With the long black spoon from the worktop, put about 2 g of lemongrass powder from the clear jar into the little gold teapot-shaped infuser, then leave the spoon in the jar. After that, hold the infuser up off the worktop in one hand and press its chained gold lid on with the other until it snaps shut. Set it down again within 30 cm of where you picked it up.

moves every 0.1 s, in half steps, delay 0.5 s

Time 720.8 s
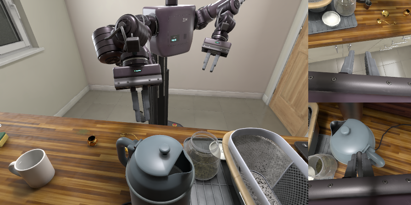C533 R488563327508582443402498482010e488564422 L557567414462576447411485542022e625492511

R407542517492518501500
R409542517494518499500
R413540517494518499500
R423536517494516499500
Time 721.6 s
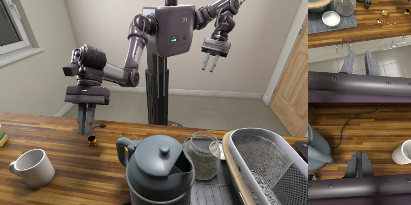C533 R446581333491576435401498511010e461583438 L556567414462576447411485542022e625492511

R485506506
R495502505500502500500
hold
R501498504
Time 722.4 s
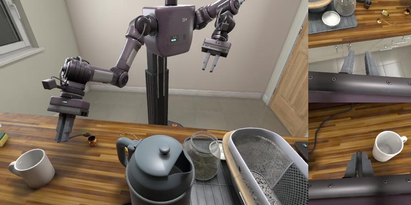C533 R429589336483573433403499523010e451586447 L557567414462576447411485542022e625492511

R502500512488500502500
R504498517483500504500
R507494523477500505500
R507488525473500507500
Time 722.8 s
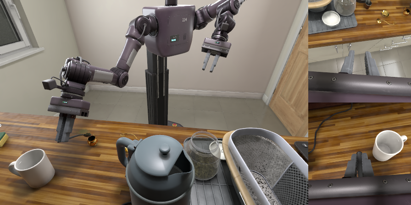C533 R429589336483572433403499523010e450587448 L557567414462576447411485542022e625492511

R507480527471500508500
R508478529469498508500
R508480531469498506500
R508482531471500506500
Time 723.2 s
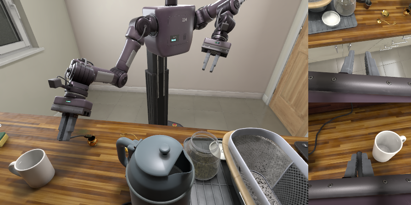C533 R429590338481565426403499523010e447591459 L557567414462576447411485542022e625492511

R510484532471500508500
R508484531471500508500
R508486533471500506500e497500554
R508488533471500506500
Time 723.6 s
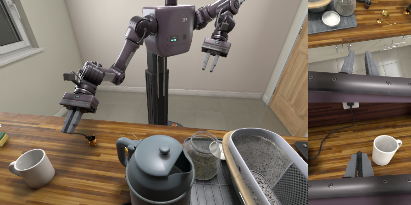C533 R431586344479545413403499523010e441594477 L557567414462576447411485542022e625492511

R508490533473500507500
R508490533473500507500
R508490535471502506500
R508492535471500506500
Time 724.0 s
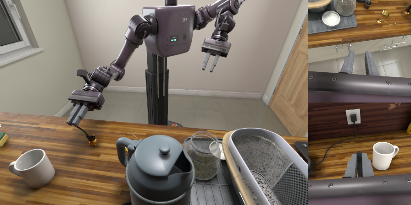C533 R432583350477525406403498523010e439594491 L557567414462576447411485542022e625492511

R508494535473500507500
R508494533475500507500
R507488527479500505500
R504482519486500502500
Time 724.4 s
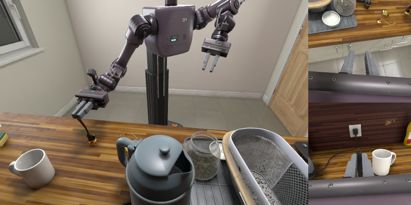C533 R434581357476503403403498524010e443596501 L557567414462576447411485542022e625492510

R503476510
R504470502500500500500
R511464491504498497500
R521462478509496493500
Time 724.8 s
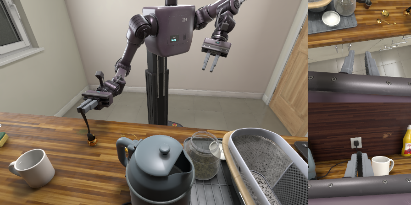C533 R436580364477483404403498524010e448597507 L557567414462576447411485542022e625492510

R535462464515494490500
R548462454518492486500e486504432
R557462445520492482500e490502416
R564464442522492483500e498502405
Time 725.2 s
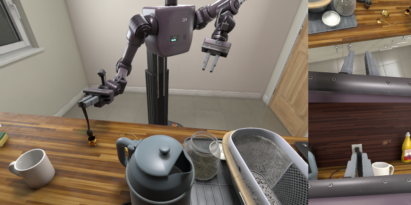C533 R436575365477480405403499524010e447597506 L557567414462576447411485542022e625492510

R567466446520492484500e506498404
R571470450518492486500
R574472455515492490500
R580474460513494494500
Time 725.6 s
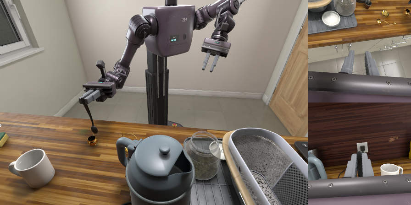C533 R445567356480493402402505519010e445598493 L557567414462576447411485542022e625492510

R583474464511496495500
R585476468508496499500e512474423
R590480473508496503500e505466426
R593480480505498505500
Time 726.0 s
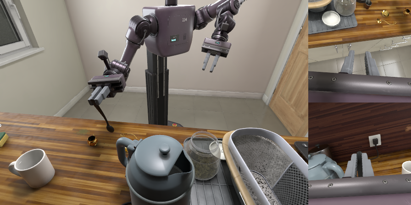C533 R460560343486509401402514515010e448597473 L557567413462576447411485542022e625492511

R597480484501498508500
R598482486498500512500
R600484490498500514500
R600488492498500514500
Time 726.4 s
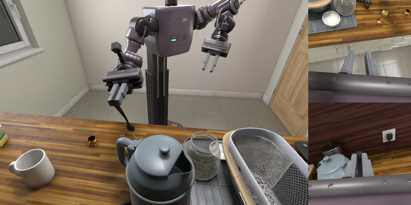C533 R479555335489518402402515513010e450591456 L557567414462576447411485542022e625492511

R598492492500500512500
R592494489501500510500
R586498487501498506500
R577500483504498502500
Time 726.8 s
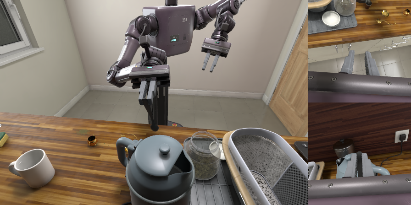C533 R500552330488518402401508514010e452579439 L557567414462576447411485542022e625492511

R566502484504498501500
R554502487504496501500
R537502491
R521500495
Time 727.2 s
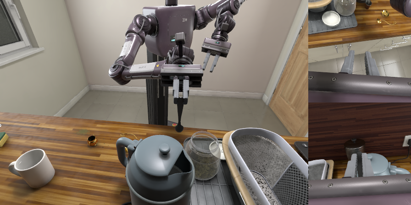C533 R520550327486517402401499514010e465571428 L557567413462576447411485542022e625492511

R510500501502500500500
hold
hold
hold
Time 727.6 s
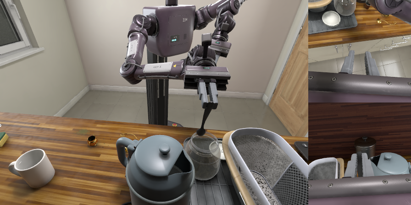C533 R534551323488520403401498512010e477570425 L557567414462576447411485542022e625492511

Re496494498
Re489486493
Re487484492
R501502504
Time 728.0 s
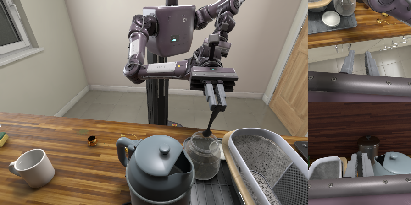C533 R535552322488521403401498512010e478570425 L557567414462576447411485542022e625492511

R501510504
R501526506498500500500
R501544510494500499500e493512507
R500560512494500499500e493514509
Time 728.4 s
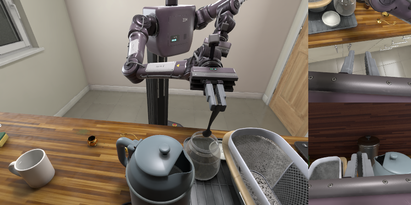C533 R535552322488521403401498512010e475567423 L557567414462576447411485542022e625492511

R500568512494500499500
R500570514494500501500
R502566514492500501500
R502556514492500501500
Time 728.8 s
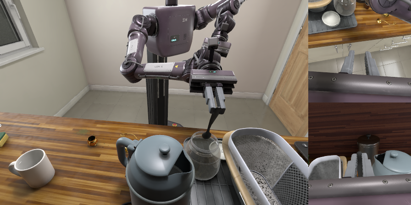C533 R536556322488520403401499512010e473568424 L557567414462576447411485542022e625492511

R502550516492500501500
R502540514
R501532510504500501500
R501524506514500498500
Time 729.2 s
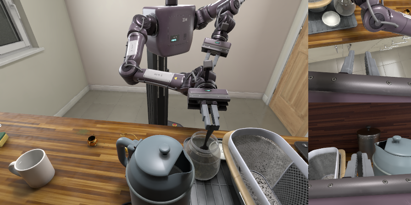C533 R536572324488515402401499512010e473573427 L557567414462576447411485542022e625492511

R500518502523500497500
R499514504525500497500
R501510508525500497500
R501508508525500497500
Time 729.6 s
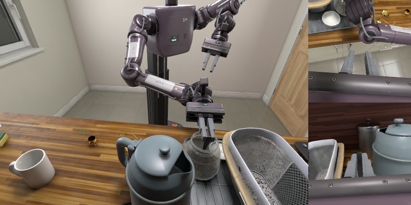C533 R536582327488511401401499512010e473576429 L557567414462576447411485542022e625492511

R501508504525500497500
R502504500525500497500
R500494498525500497500
R499488492525500497500
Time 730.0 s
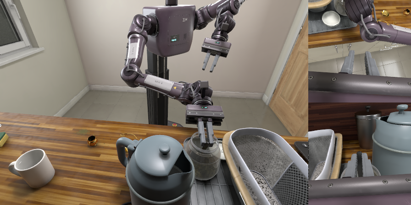C533 R536587327488527404401499512010e473577431 L557567414462576447411485542022e625492511

R496486485523500497500
R496484481523500497500
R496484481523500497500
R497480477518500498500
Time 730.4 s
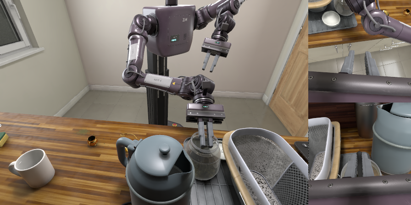C533 R536588327489545411401499512010e476580432 L557567414462576447411485542022e625492511

R498474471516500498500
R498466469516500498500
R496458469514500498500
R496450471512500498500
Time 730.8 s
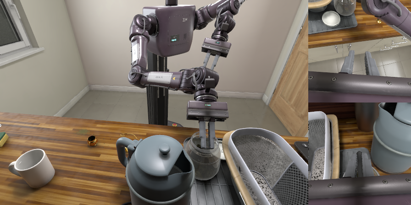C533 R535586323490560421401500512010e485578431 L557567414462576447411485542022e625492510

R495442475512500498500
R488440482510500499500
R475444489510502499500
R454450498508504499500
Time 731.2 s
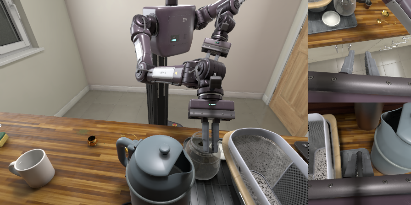C533 R535580316491571430401499512010e494569426 L557567413462576447411485542022e625492511

R434458510508506499500
R419468518508508499500
R412474525506510499500
R409482531504510499500
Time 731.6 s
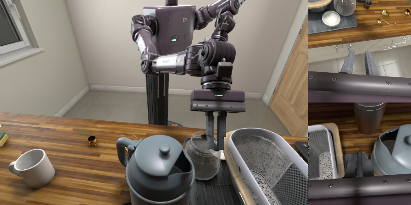C533 R533569310492577437401499512010e498556421 L557567414462576447411485542022e625492511

R407488537504510501500
R406496539504512501500
R404502540504512501500
R404508538502510500500
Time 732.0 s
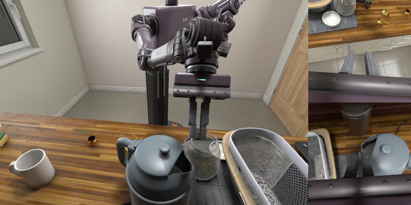C533 R517561311490581442401500517010e491557420 L557567414462576447411485542022e625492511

R407512537500510500500
R409518535500512502500
R409520531498512502500
R412526529498512502500
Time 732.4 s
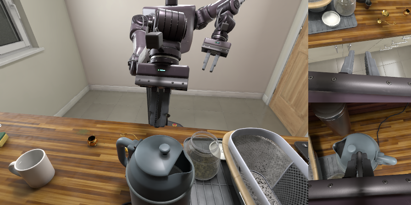C533 R497559319486582445403500525010e481564422 L557567414462576447411485542022e625492511

R414530527496510503500
R412534525496510503500
R414538523496512503500
R416540524494512503500
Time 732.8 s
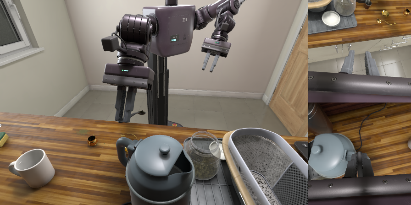C533 R476563326481582447405499532010e470572427 L556567414462576447411485542022e625492511

R416542524494510503500
R416542524494510503500
R419540522494512503500
R425536521494510503500
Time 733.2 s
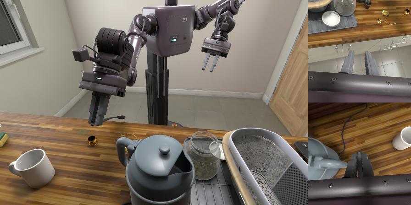C533 R456570331476580446408499540010e463580435 L557567414462576447411485542022e625492511

R435532520494508503500e482518530
R447526518496508503500e483512524
R456520515496506501500e490508515
R468514512498504502500e497504510
